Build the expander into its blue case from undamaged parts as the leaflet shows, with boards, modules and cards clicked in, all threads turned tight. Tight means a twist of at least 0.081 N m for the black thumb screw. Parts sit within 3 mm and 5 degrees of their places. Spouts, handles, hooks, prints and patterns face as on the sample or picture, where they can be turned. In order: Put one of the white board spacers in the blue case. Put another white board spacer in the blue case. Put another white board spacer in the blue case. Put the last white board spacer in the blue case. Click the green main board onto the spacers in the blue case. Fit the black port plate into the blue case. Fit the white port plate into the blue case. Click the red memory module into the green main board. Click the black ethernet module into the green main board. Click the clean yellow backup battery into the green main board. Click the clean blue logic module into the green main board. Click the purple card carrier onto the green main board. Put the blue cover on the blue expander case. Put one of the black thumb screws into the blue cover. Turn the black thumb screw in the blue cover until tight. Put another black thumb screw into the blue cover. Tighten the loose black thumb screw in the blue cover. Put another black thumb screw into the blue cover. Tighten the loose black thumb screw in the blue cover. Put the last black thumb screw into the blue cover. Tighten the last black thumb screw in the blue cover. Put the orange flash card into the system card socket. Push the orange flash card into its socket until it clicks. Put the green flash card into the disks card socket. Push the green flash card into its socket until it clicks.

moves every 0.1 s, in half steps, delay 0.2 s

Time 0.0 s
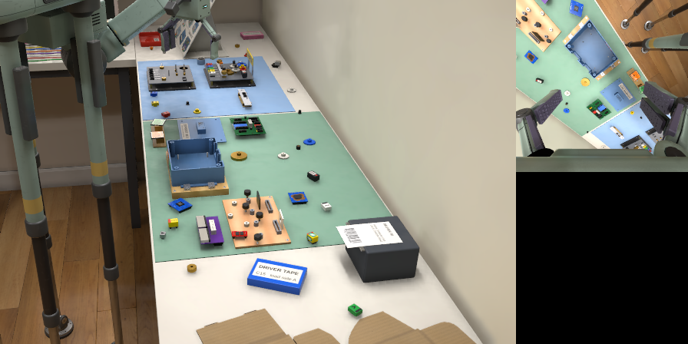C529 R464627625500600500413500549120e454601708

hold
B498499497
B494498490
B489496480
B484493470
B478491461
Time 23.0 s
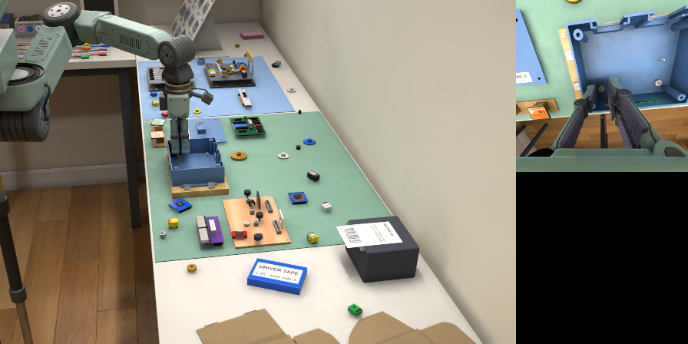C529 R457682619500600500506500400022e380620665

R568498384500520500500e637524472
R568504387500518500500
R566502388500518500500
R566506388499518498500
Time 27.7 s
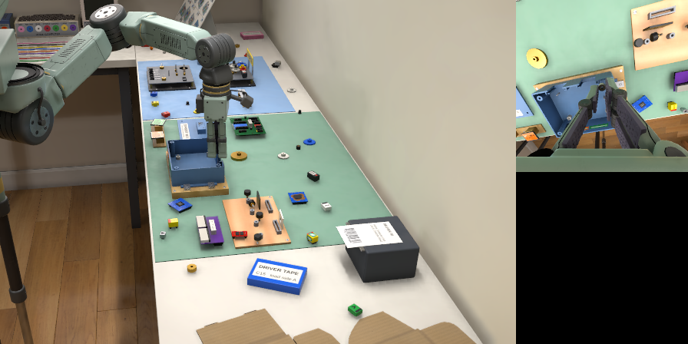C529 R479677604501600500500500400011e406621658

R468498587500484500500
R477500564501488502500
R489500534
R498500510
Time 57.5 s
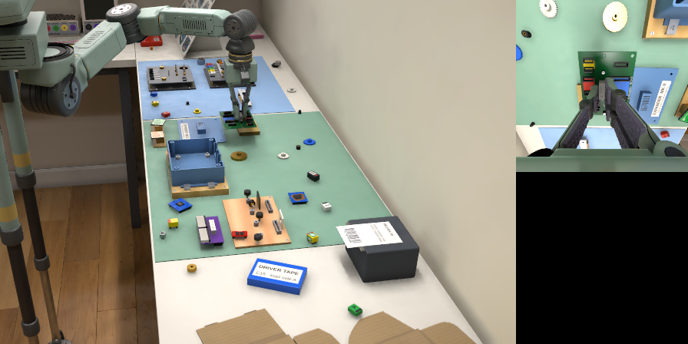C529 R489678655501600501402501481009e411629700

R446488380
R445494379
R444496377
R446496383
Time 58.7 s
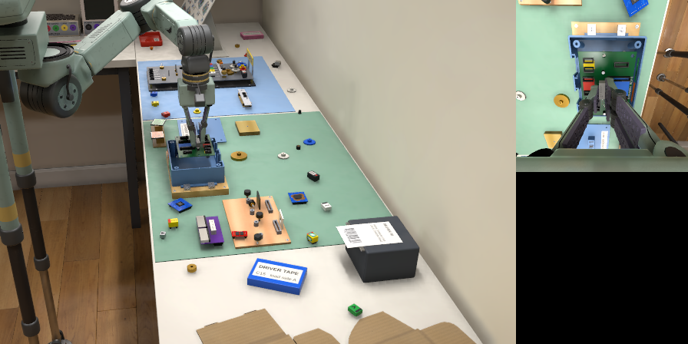C529 R468675610500600500402500481009e425619689

hold
R500520500
R500540500
R500552500500502500500
R500548500
R499530498
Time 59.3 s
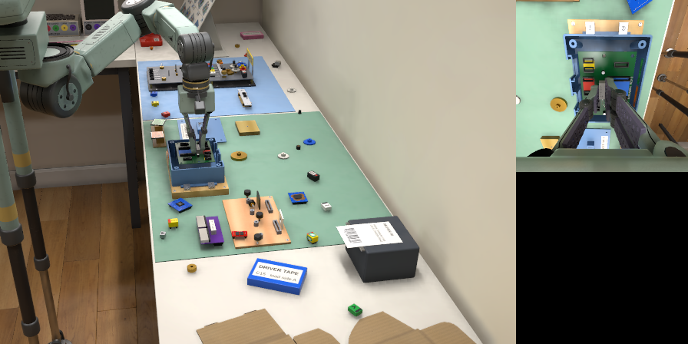C529 R468682610500600500402500481009e426621690

hold
R500500500
hold
hold
R500504500
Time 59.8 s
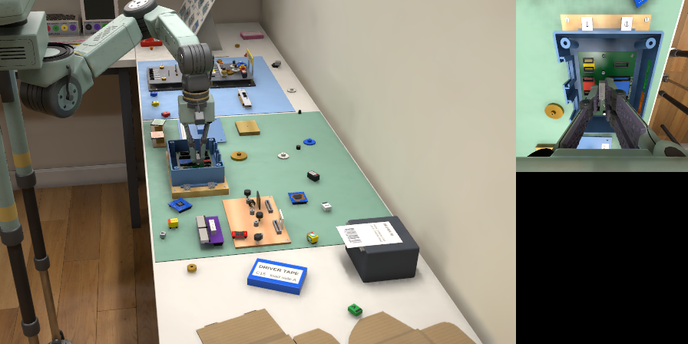C529 R468686610500600500402500482009e426623690

R501508502
R501510502
R500508500497498500500
hold
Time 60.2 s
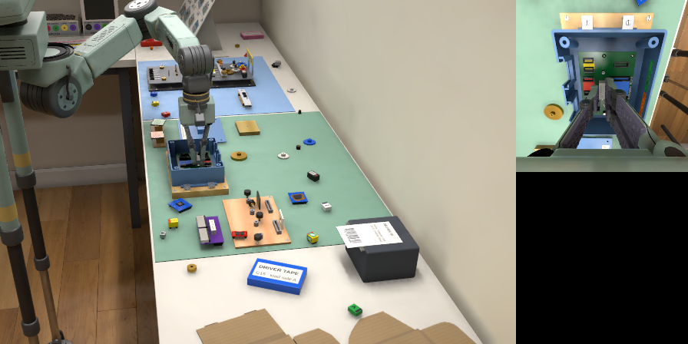C529 R468688610500600500402500481009e427624690

R500502500500500500500
hold
hold
R500510500
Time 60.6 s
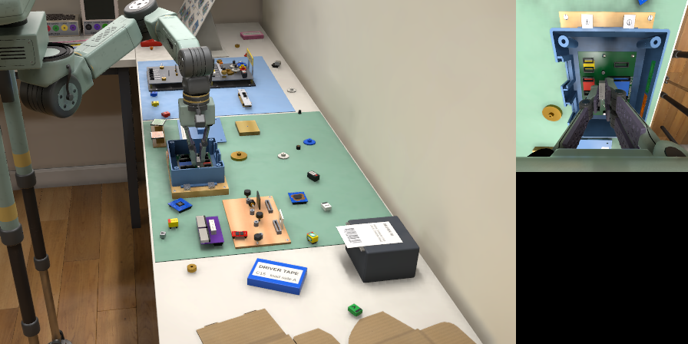C529 R468688610500600500402500481009e427624690

R500516500
R500518500
hold
hold
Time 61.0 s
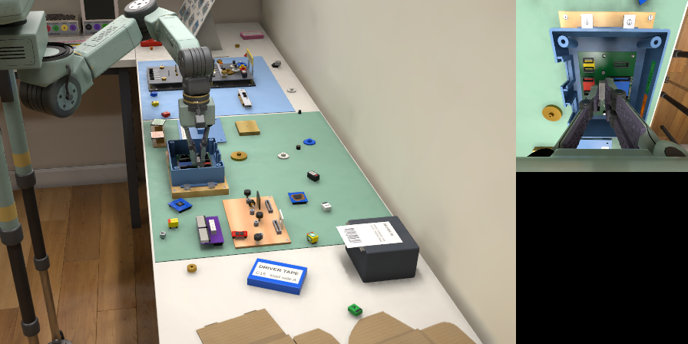C529 R468688610500600500402500481009e427624690

R500522500
R500526500
hold
hold
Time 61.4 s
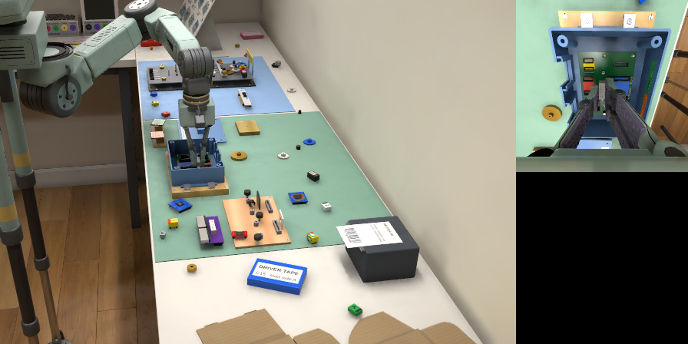C529 R468688610500600500402500481009e427624690

R500512500
R500500500
R500498500
hold
hold
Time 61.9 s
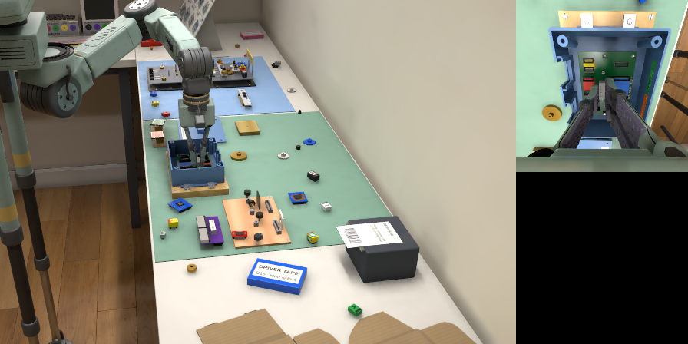C529 R468688610500600500402500481009e426624690

R500498500498500501510
R500498500500500500505
hold
hold
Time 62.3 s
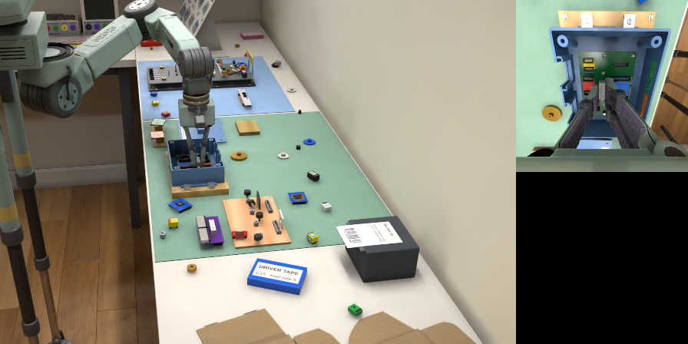C529 R468688610500600500402500481013e427624690

hold
hold
R502484499
R507466492
R528454471
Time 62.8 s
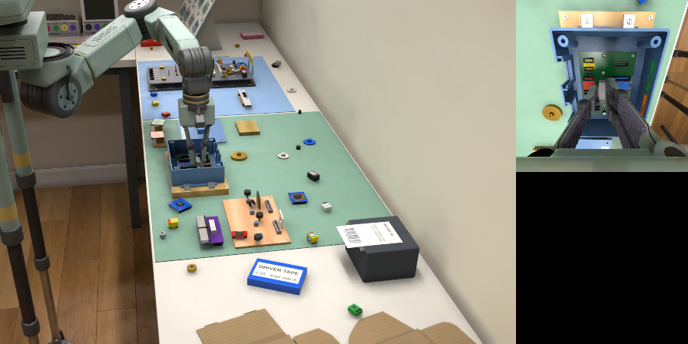C529 R468687610500600500402500481014e426623690

R553454447500502500500
R569472429
R579490419500502500500
R583500414499504498500
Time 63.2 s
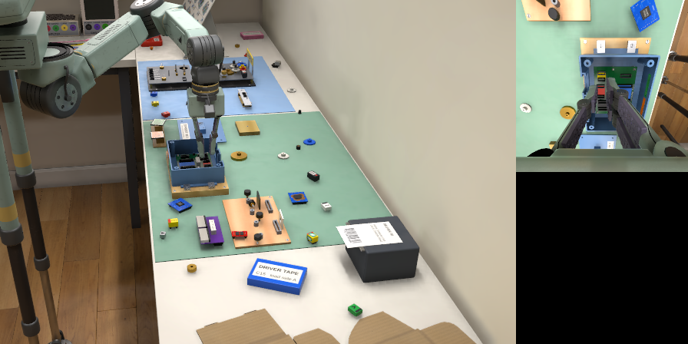C529 R478678600500600500402500482014e436619680

R583506414499504498500
R581512418
R579516419499502498500
R563516437
